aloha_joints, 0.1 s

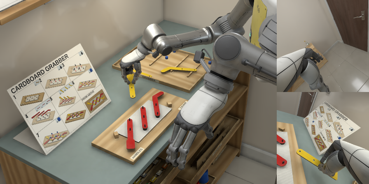R joints 8 39 -27 110 23 -62 29, 570 -301 103, -1 3 -100, 98 18 -1, 0, tips 17 41 133, 18 62 134, 7 49 68, -11 47 61. L joints 120 137 -102 137 -108 91 -111, 325 507 480, 0 -1 -100, -64 -76 1, 104, tips 9 10 133, 25 -112 135, 6 -113 135, -11 -113 131. Torso joints 913. Base. Camera 345 1254 1159, 10 -81 -58, -99 -10 -4
[2.087, 2.389, -1.775, 2.388, -1.879, 1.596, -1.942, 1.00, 0.009, 0.010, 0.133, 0.025, -0.112, 0.135, 0.006, -0.113, 0.135, -0.011, -0.113, 0.131, 0.139, 0.681, -0.472, 1.914, 0.401, -1.086, 0.509, 0.00, 0.017, 0.041, 0.133, 0.018, 0.062, 0.134, 0.007, 0.049, 0.068, -0.011, 0.047, 0.061, 0.913, 0.000, 0.000, 0.000]

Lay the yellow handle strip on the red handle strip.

[2.087, 2.390, -1.775, 2.388, -1.879, 1.596, -1.942, 1.00, 0.009, 0.010, 0.133, 0.025, -0.112, 0.135, 0.006, -0.113, 0.135, -0.011, -0.113, 0.131, 0.178, 0.719, -0.526, 1.916, 0.519, -1.030, 0.380, 0.00, 0.017, 0.048, 0.131, 0.019, 0.055, 0.132, 0.007, 0.049, 0.068, -0.011, 0.047, 0.061, 0.913, 0.000, 0.000, 0.000]
